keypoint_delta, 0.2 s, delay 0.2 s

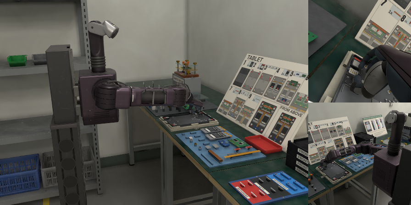R 225 547 1609, 6 98 19, 97 -11 23, 8, tips 15 25 90, 16 54 92, 5 38 56, -8 35 50, -18 34 45. Base. Camera 565, -1 28 96, 100 2 0

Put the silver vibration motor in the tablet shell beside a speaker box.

R491486439497500492487502495t500499500i499499500m500499506r499500505l501499503
